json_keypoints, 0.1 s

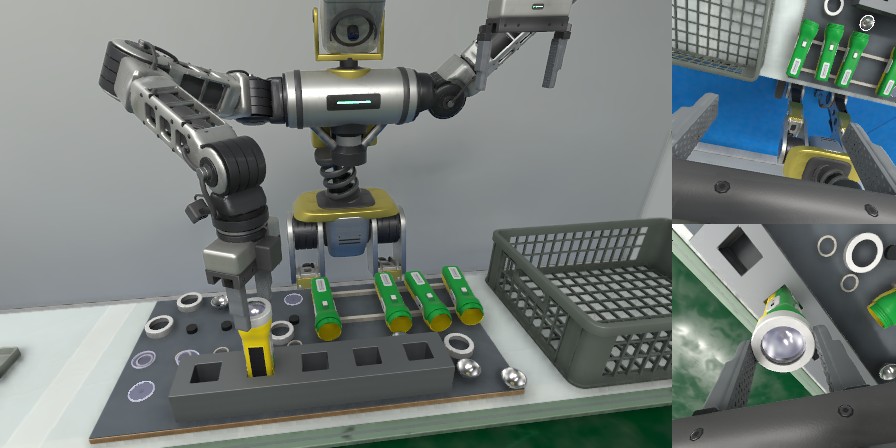R 516 -208 181, 0 0 -100, -90 43 0, 51. L 327 237 452, 0 0 -100, 0 -100 0, 110. Base. Camera 957 -138 520, -89 10 -44, 12 99 -2
{"right": {"points": [516.0, -208.5, 301.4, 548.2, -223.4, 181.3, 483.9, -192.7, 181.4]}, "left": {"points": [326.5, 237.5, 572.1, 326.5, 172.4, 452.1, 326.5, 302.4, 452.0]}, "base": [0.0, 0.0, 0.000]}

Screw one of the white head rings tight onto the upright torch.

{"right": {"points": [515.4, -209.9, 301.3, 550.9, -227.2, 181.3, 480.1, -191.7, 181.4]}, "left": {"points": [326.3, 237.2, 572.2, 326.3, 172.1, 452.2, 326.2, 302.1, 452.1]}}
